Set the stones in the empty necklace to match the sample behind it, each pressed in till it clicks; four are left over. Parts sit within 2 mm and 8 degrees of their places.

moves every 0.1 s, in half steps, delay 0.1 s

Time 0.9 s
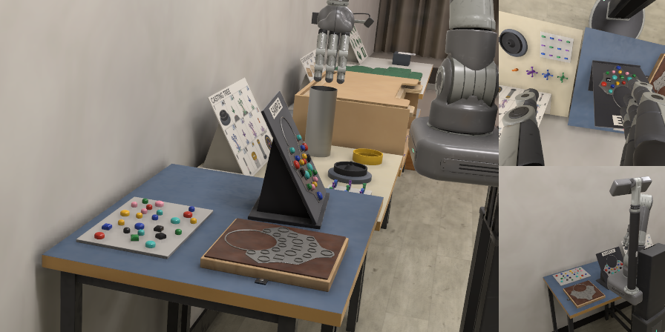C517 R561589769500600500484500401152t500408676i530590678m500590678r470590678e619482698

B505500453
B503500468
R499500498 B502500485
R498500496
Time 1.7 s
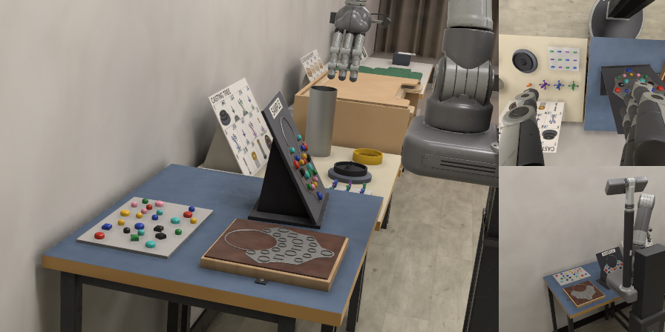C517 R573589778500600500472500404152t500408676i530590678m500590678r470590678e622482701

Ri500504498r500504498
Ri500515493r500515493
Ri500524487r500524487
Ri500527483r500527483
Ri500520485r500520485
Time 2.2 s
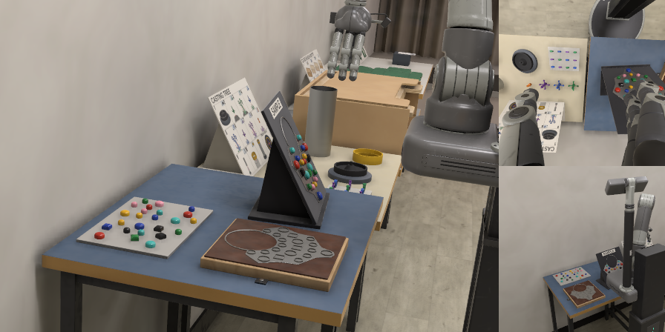C517 R573589778500600500472500404152t500408676i530604672m500590678r470604672e622482701

hold
hold
Ri500502498r500502498
Rt500503500m500498500
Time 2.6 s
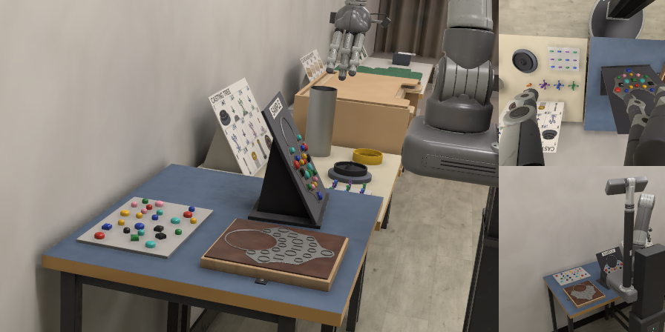C517 R573589778500600500472500404152t500407676i530624657m500590678r470624657e622482701

R495500491500504500500t500511500m500489500
R487500480500508500500t500512500m500488500
R475498464498514501500t500510499m500490499
R464498447498520501500t500508499m500490499
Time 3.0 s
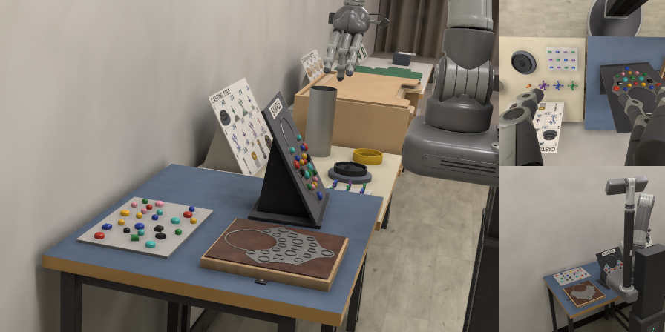C517 R571589775500600500468500405137t500418676i530624657m500578679r470624657e621482700

R454498429498526501500t500507500m500489500
R445498416498532501500t500507500m500488500
R440502410496534502500t500507500m500488500
R440504410496534502500t500507500m500488500
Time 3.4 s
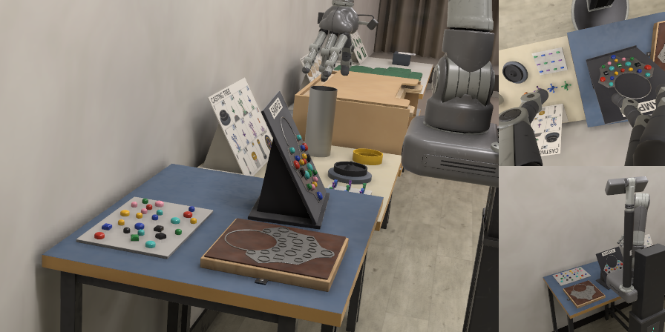C517 R560588759499600499448499415115t500427676i530624657m500565678r470624657e618480691

R443506410496536502500t500508500m500488500
R442506409497536504500t500508499m500488500
R440508410497534504500t500509500m500488496
R440510410497534504500t500509500m500488491
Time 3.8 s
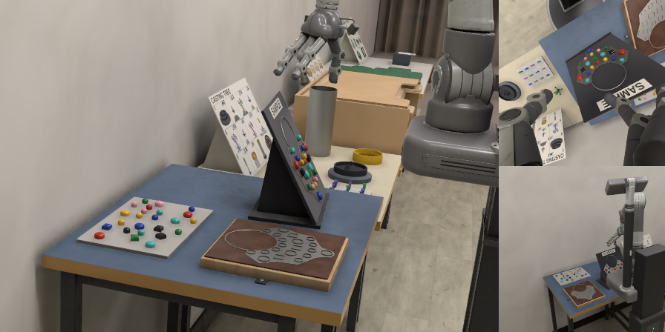C517 R547590739497600498427497432091t500435676i530624657m500550678r470624657e616478682

R440512410496534505500t500510500m500487483
R443514410496534505500t500510500m500488487
R441516411497534504500t500510500m500490492
R441516411497534504500t500511493m500490497
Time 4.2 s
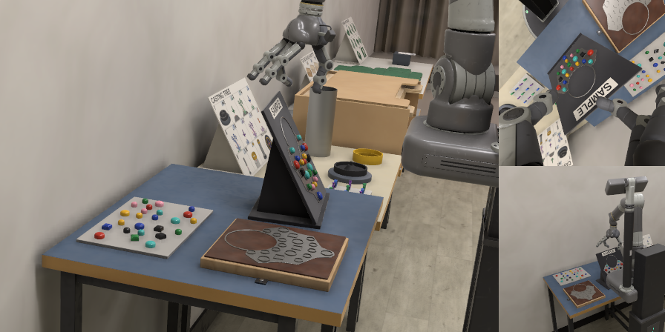C517 R534593719494600498411494454064t500446676i530624657m500533662r470624657e615478678

R441518411497534504500t500512488m500494499
R443520410497534504500t500511484m500496499e482506530
R440522410498534505500t500512487m500498500e475508538
R439524412498534505500t500509492
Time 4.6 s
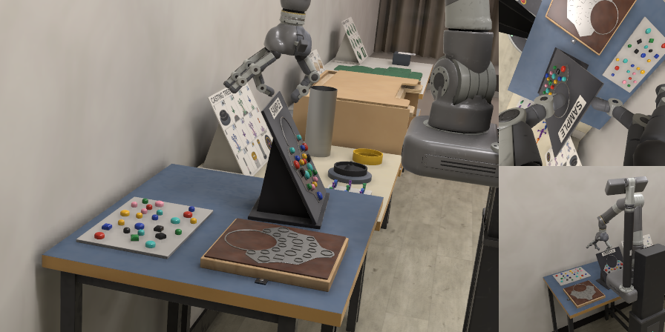C517 R521597699492600498402492479041t500462663i530624657m500526660r470624657e611479683

R441526411500532504500t500507497
R441528411500532504500t500506500
R441528411500534504500t500494504m500499500
R442528413500534504500t500503501m500500501
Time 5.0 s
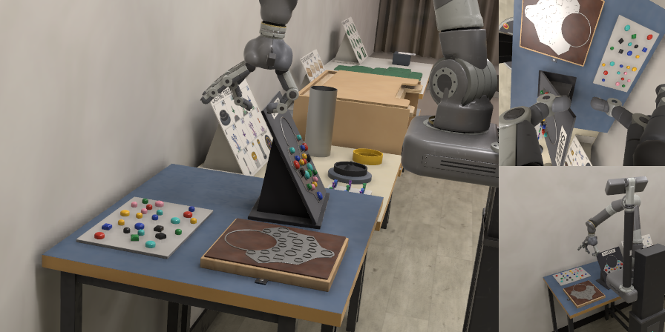C517 R507603679490600501401490505031t500470657i530624657m500525660r470624657e600482691

R443530415500532504500t500504500m500501500
R446530417501532506500m500501500
R453528430501528506500m500500499
R463522445500520504500
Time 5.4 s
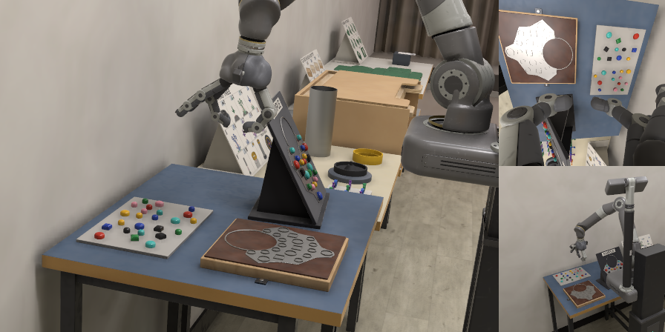C517 R495610661489599504405488529029t500472658i530624657m500525660r470624657e583488690

R475516464499514503500
R483510480499510503500
R491504491
R498500496501500502500
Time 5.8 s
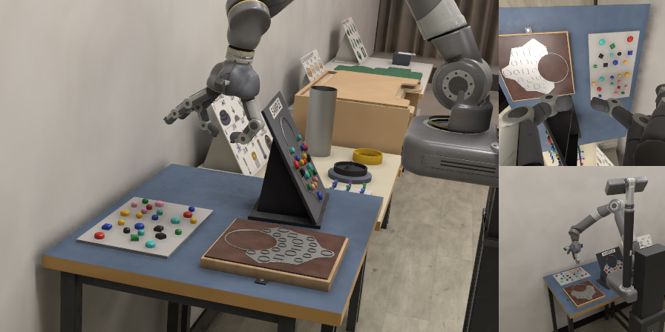C517 R490613653488599505409487539028t500473658i530624657m500525660r470624657e574492686

R500500500
hold
hold
hold
R501502502e499504507
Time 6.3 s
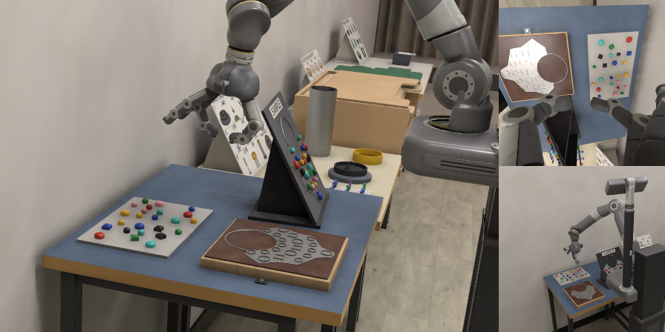C517 R490613653487599506409486539028t500473658i530624657m500525660r470624657e574492686

R500510500e499512507
R500524500e499524503
R500536500e500536500
R500546500e498542501
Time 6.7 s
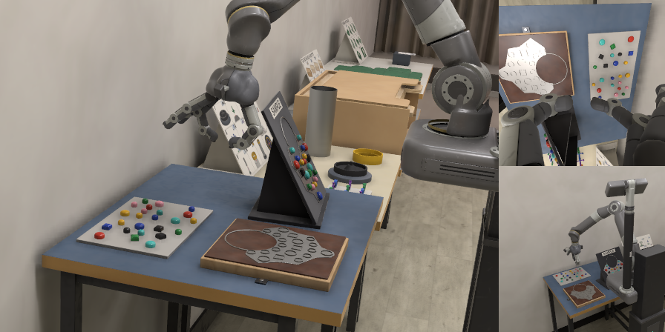C517 R490617653487599506409486538028t500473658i530624657m500525660r470624657e574495687

R500552500e496544500
R500548500e497542499
R502540499e500540500
R502538499e501540502
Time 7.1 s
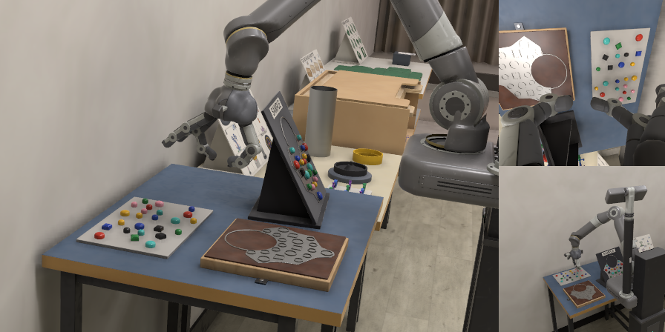C517 R490627653487599506409486539028t500473658i530624657m500525660r470624657e573504687

R500538500e500540500
R500540500e500540500
R500538500e502538499
R500538500e502540499
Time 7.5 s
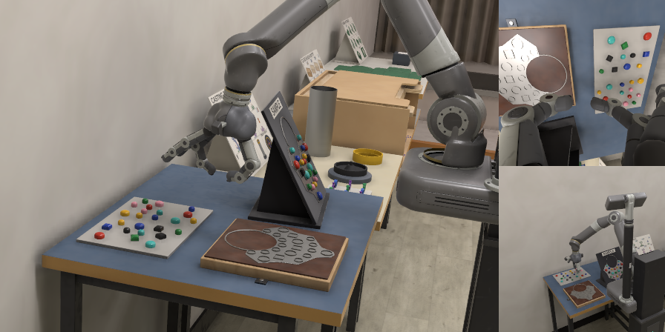C517 R490636653487599506409486539028t500473658i530624657m500525660r470624657e573513687

R500538500e502540499
R500540500e500540500
R500536500e503538501
R500526500e507534501
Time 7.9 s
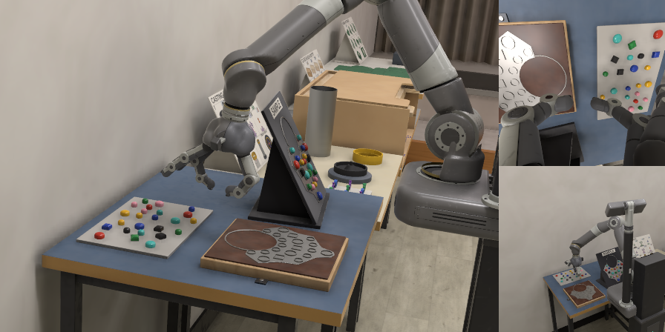C517 R490645653487599506409486539028t500473658i530624657m500525660r470624657e573522687

Re506518499
hold
hold
hold
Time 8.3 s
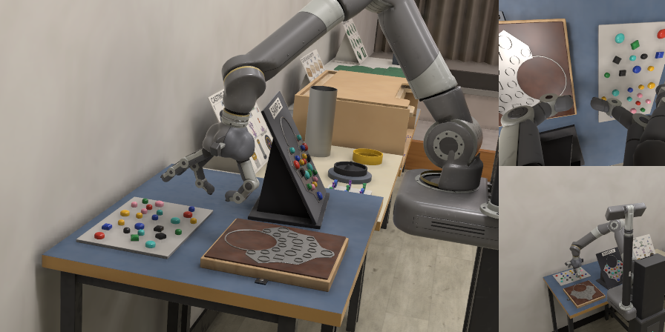C517 R490647653487599505409486539028t500473658i530624657m500525660r470624657e574527687

hold
R498496501500494500500t500501500m500499501
R492494502500486500500t500501499i500499501m500497499r500499501
R487496505500476500500i500501500m500499500r500501500
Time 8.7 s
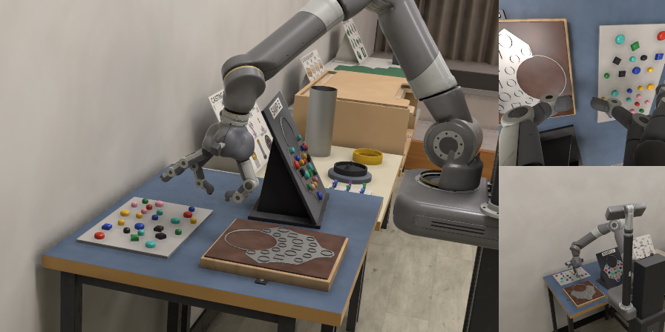C517 R490646653487599505408486535027t500473658i530624657m500524660r470624657e574527687

R480502506500466500500t500502499i500499501m500496499r500499502
R474510507500456500500t500501500i500500501m500501500r500500501
R471516508500448500500i500499501m500501501
R469520509500446500500i500502498
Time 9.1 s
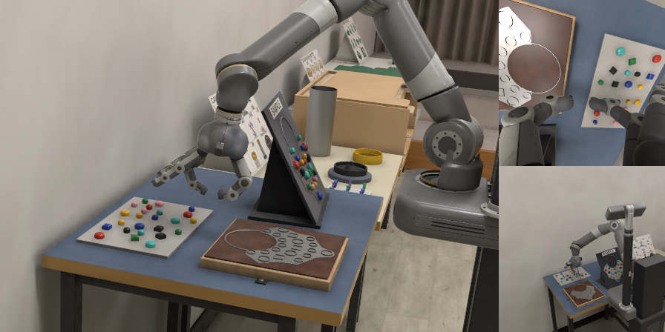C517 R485648654486599501401486507024t500475658i530623659m500522659r470625657e572529690

R468520508498444501500r500501499
R468524508498444501500e467540542
R466526508500446500500i500502498e467542540
R466526508500446500500e466544534
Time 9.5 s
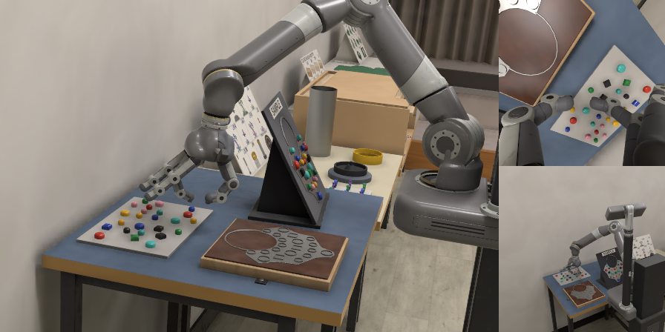C517 R478652656487599495407486465025t500475658i530623659m500523660r470624658e565536698

R468528508500444500500e466544531
R471530508500446500500e467546528
R470532507499448503500
R474532507499456503500
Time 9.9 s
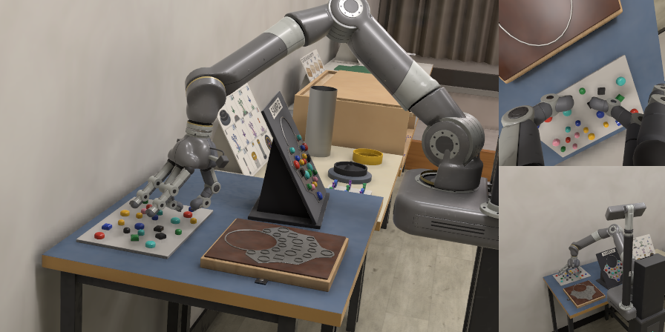C517 R471659657491599490430487430025t500475658i530623659m500523660r470624658e557546705

R480528506500466500500
R488522502500478500500
R493518499500490500500
R498510501501496502500
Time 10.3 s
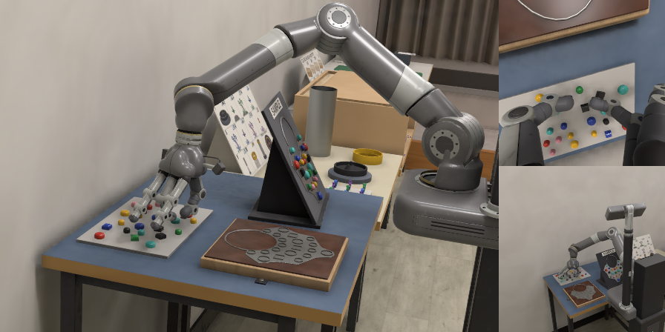C517 R467665658493599488448486416025t500475658i530623659m500523660r470624658e552554708

hold
hold
hold
R503508496
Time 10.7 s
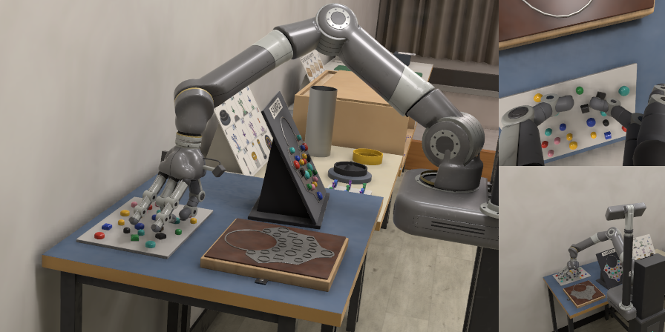C517 R467665658493599488449486415025t500475658i530623659m500523660r470624658e551555708

R506514495
R505520497
R502520499
R500518500
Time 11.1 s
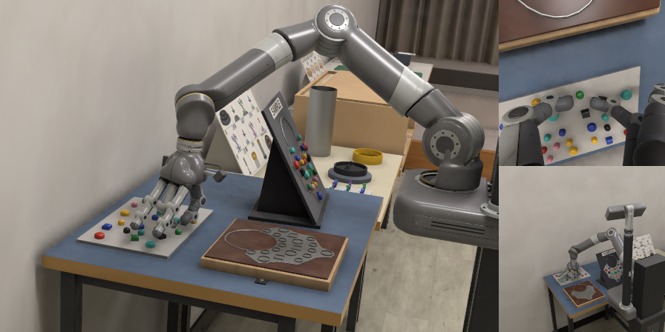C517 R468669658493599488448486415025t500475658i530623659m500523660r470624658e551556708

R500516500
R500514500
R500512500
hold
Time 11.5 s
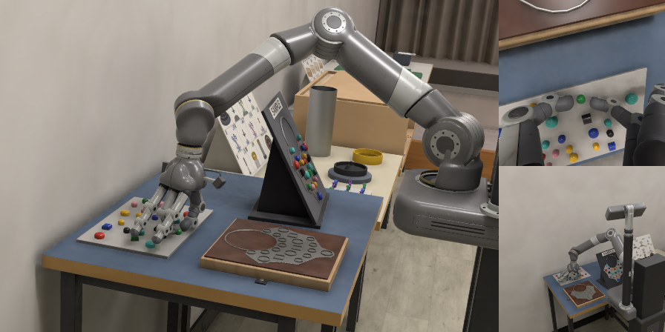C517 R468672658493599488448486415025t500475658i530623659m500523660r470624658e549557708

Rt500499501
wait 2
Rt500504501i500502498m500495500r500501499
R502500499
Rm500495500
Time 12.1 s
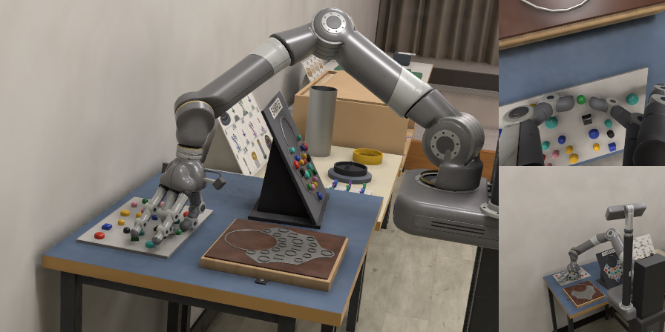C517 R468672658493599489448486415021t500477657i530622659m500521660r470623658e549558708

Rt500503500m500495500
Rt500503500m500495500
Rt500503500m500495500
Rt500504500m500495500
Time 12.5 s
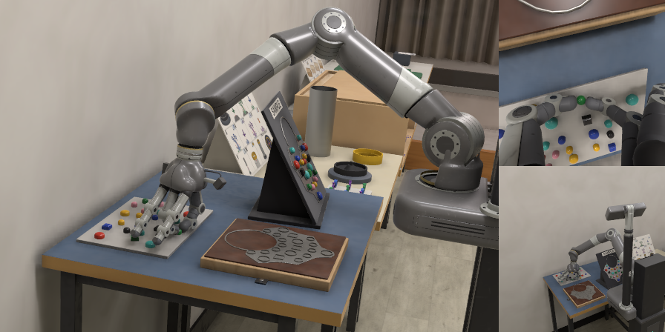C517 R468672658493599488448486415011t500480658i530622660m500515660r470623659e549558708

Rt500504500m500495500
Rt500500499i500502498m500497498r500501499
Ri500499500r500498501
R500500500t500500498i500498502r500497503
R500488500t500501499i500498501r500497502
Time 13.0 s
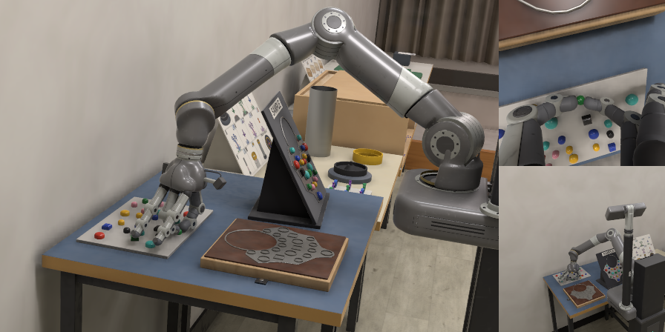C517 R468672658493599488448486415009t500481658i530619662m500513660r470619662e549557708

R504474500t500502499m500497499r500499501
R520464499500498500500i500500499r500498501
R540458495500496500500i500502498r500496503
R566460493500494500500r500498502e547454516
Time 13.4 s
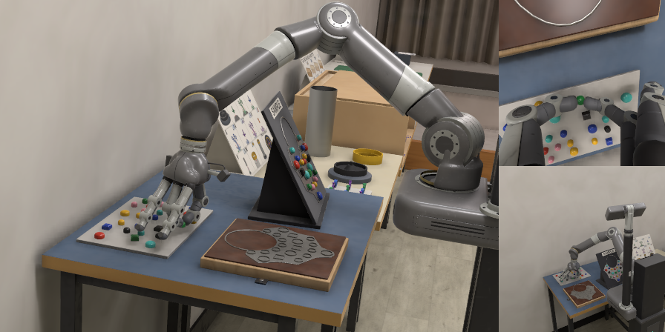C517 R471666657493599488449486415009t500481657i530612667m500513660r470616664e552554708

R588466491499492498500r500496502
R597474493499490498500r500498501
R601482491499490498500
R600488489499490498500r500498501
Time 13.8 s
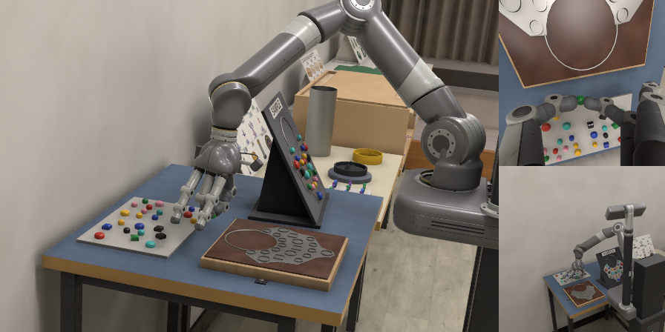C517 R490660655493599488455486412009t500481657i530611668m500513660r470612666e564543711

R601492491501490497500e558462504
R601496491501490497500
R601498491499490498500
R600502489499490498500
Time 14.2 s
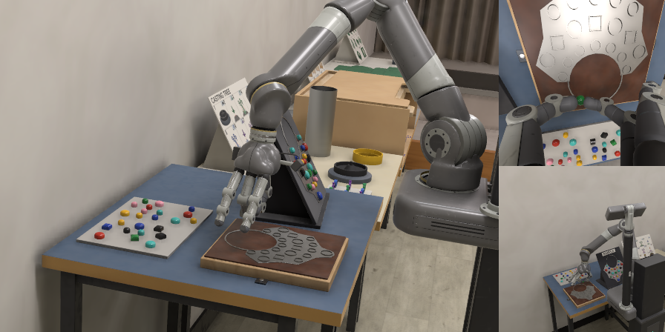C517 R512658653494599488462486409009t500481657i530611668m500513660r470610668e578533711

R600506489499490498500
R598510490499490498500
R593514493499490498500e542482499
R575518493499492498500
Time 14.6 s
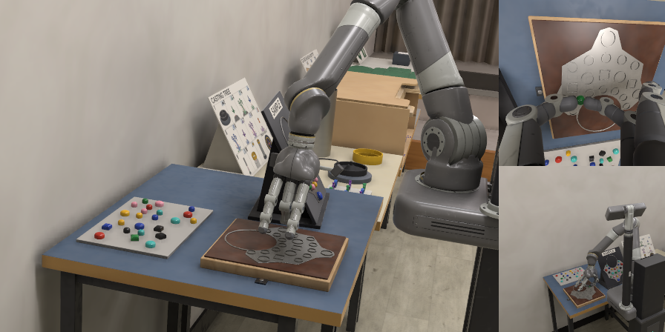C517 R534660651495599487469486406009t500481657i530611668m500513660r470610668e591525709

R554522495499494498500
R529524496
R511520499
R503512501
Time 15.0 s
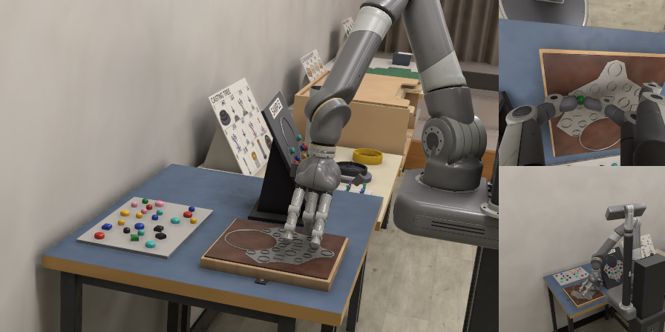C517 R544664650495599487472486405009t500481657i530611668m500513660r470610668e594523707

hold
hold
hold
R500502500t500503499m500495497r500501500
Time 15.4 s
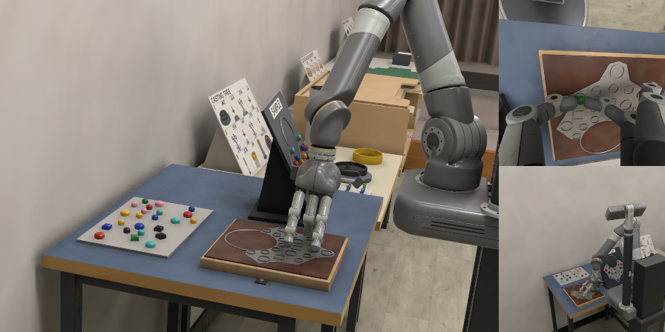C517 R544665650496599486472486405009t500481657i530611668m500513660r470610668e593524707

R500506500t500507497i500505496m500490494r500500501
R500510500t500511495i500503497m500483490r500496503
R500512500502500499500t500512494i500501499m500481488r500494504
R500516500505500497500t500512494i500499500r500495503
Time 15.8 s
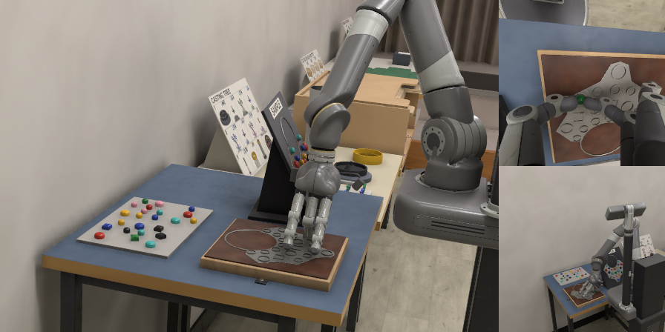C517 R544667650496599487472486405008t500481657i530610669m500513660r470609669e592524707

R499522498510500497500r500494503
R499520498508500498500i500502499r500495503
R499518498i500503498m500480490r500494503
hold
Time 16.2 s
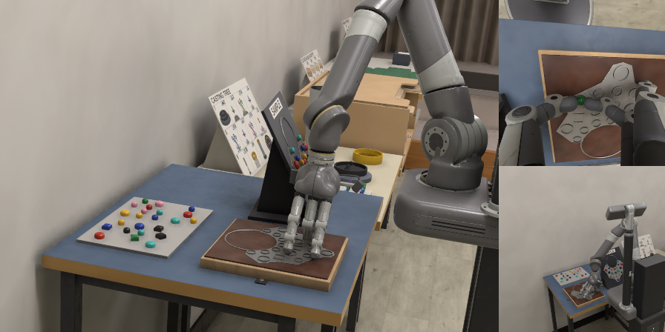C517 R544667650497600491472491404009t500481656i530606672m500513658r470605671e589523703

R499518498
R499516498t500509497m500485494
R499506498t500503499i500501499m500494498r500499500
R496492500t500499500i500501500m500501500r500501500
R480478506501504497500t500498500m500502500
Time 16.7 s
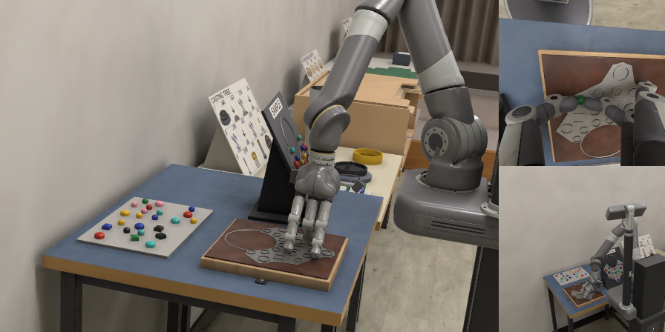C517 R544667650497600491472490404009t500481656i530605672m500513659r470602673e590523703

R458466515502508499500t500496500m500504500
R434468525500512500500t500494500i500507496m500509500r500506496
R416476530498516501500t500496501i500513491m500508501r500512492
R409484533500518500500t500497501i500513491r500514491
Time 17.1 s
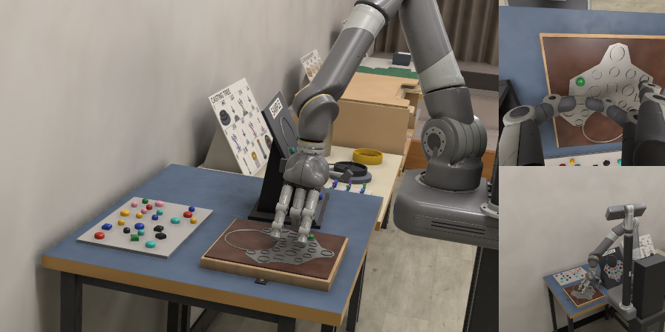C517 R536661653497600491467491406016t500477657i530607671m500517659r470605672e591524706

R408488536500518500500i500510492r500513490
R408490536498518501500i500506495r500509493e463530524
R407492537499518503500i500505496e460532523
R407494537499518503500i500505496m500501500
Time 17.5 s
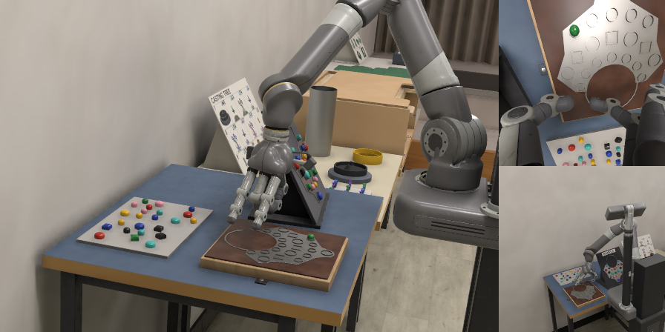C517 R515658661496599490454490412024t500475657i530618663m500522660r470619662e583530711

R408496536499518503500i500504496r500503497
R408500536501518502500
R407500539501518502500
R407502539499518503500
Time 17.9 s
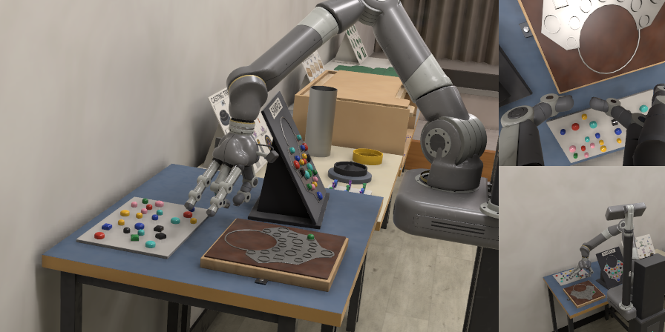C517 R495658669494599490443489419025t500474658i530623658m500523660r470624657e574537714

R410504540499518503500
R410508540499518503500e454546506
R409512538500516504500e454550506
R414518538500516504500
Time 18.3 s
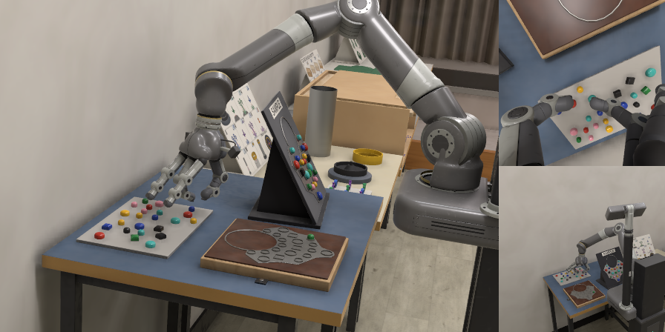C517 R475658678492599490432488428026t500474658i530624657m500523660r470625657e563546715

R420522537499516503500
R434526529499514503500
R453528522502510504500
R475524513
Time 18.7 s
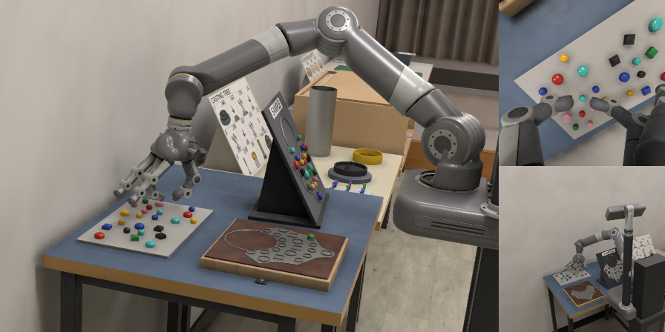C517 R457663685491599491424487436026t500474658i530624657m500523660r470625657e553558714

R488518504
R496510502499500503500
R500504500
hold
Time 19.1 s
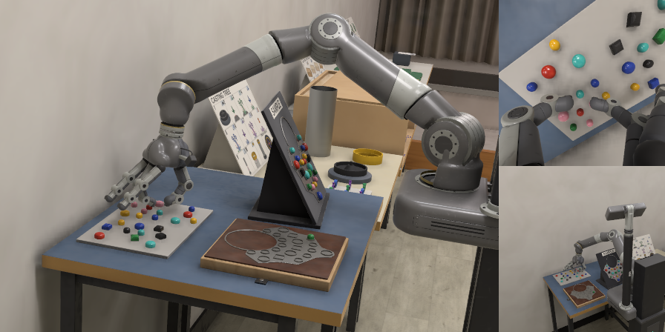C517 R453668687489599491423486438026t500474658i530624657m500523660r470625657e550562714

hold
R500512500t500504500m500496500
R498524501t500505500m500495500
R499524498
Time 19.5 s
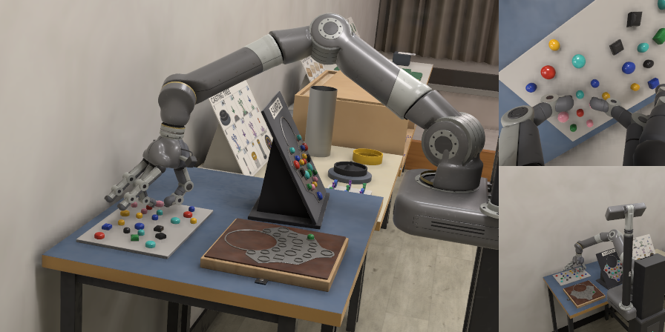C517 R453668687489599491423486438024t500475658i530624657m500523660r470625657e550562714

R499514498t500504500m500495500
Rm500495500
R500502500t500503500m500495500
Rt500503500m500495500
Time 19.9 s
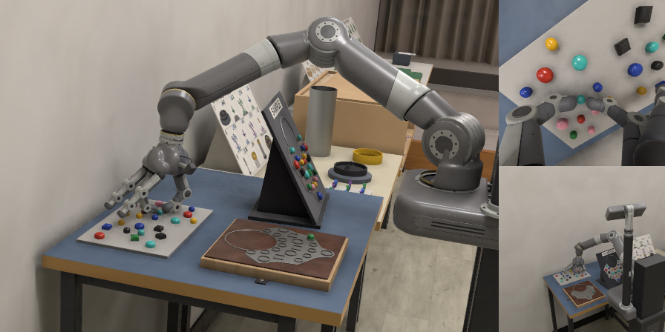C517 R453672687489599491423486438013t500480658i530624657m500516660r470625657e549564714

Rt500504500m500495500
Rt500499500m500499500
Rt500501499i500497503m500497498r500497503
R500498500i500494505r500493506
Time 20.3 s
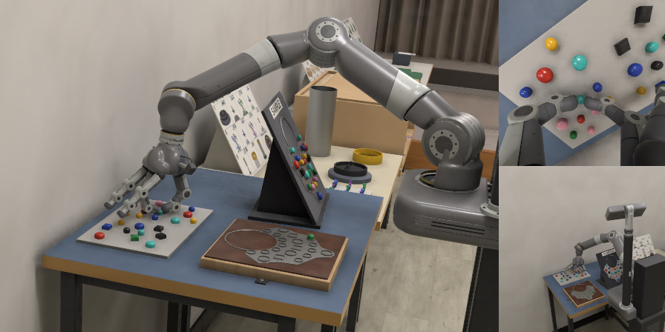C517 R453672687489599491423486438009t500481658i530624657m500513661r470625657e549564714

R500486500t500503499i500493506m500496498r500493506
R504472495i500492506r500494505
R518462482i500493505r500495504
R532458466t500502499i500494504r500496503e522462495
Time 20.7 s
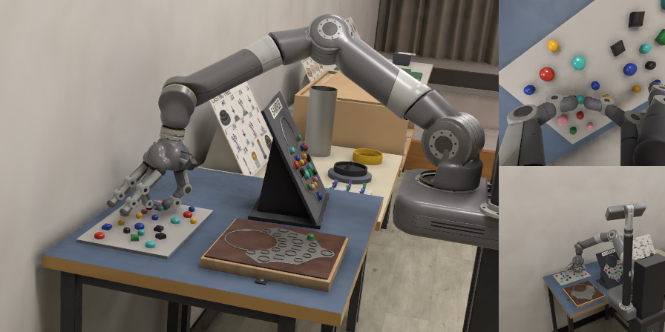C517 R454668686489599491423486438008t500481658i530616664m500513660r470617663e550562714

R550460445e529452492
R565468430e535446484
R572476422i500499501r500498501e534448478
R573482419e530452475
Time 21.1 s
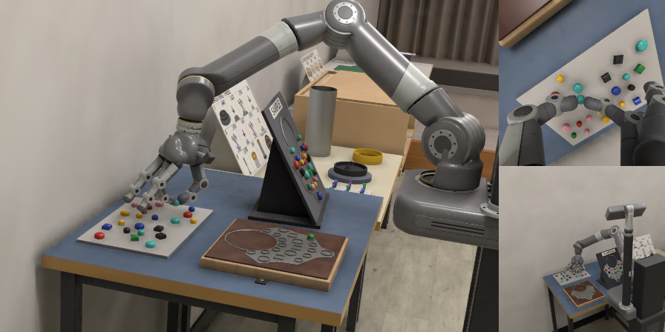C517 R466660673488599491423485438008t500482658i530612667m500513660r470614666e556551712

R574488421i500499501r500498501
R573492419
R573496419
R573498419
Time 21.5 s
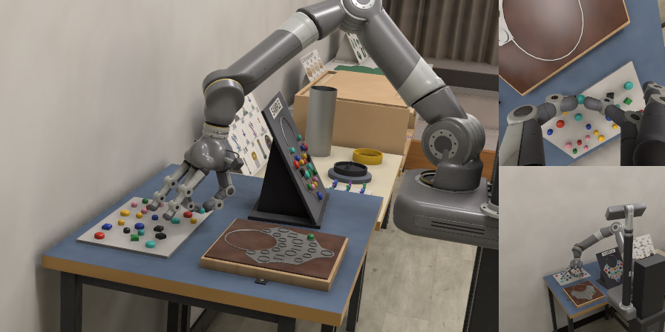C517 R482658655488599491423485438008t500482658i530611668m500513660r470611667e563541705

R574502421
R573504419e512478467
R572510422e508484467
R568514427499500498500
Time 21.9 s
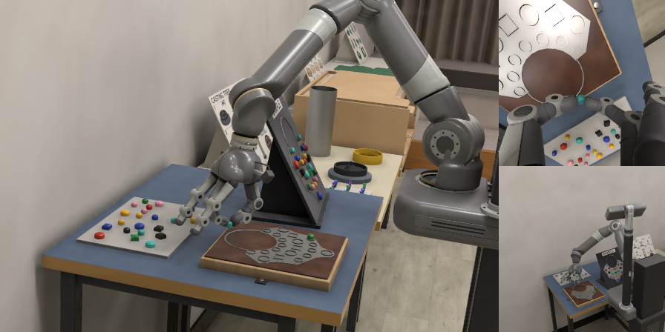C517 R498659638488599492423486438008t500482658i530611668m500513660r470611667e567534697

R556518439
R540522455
R521524476
R509520491
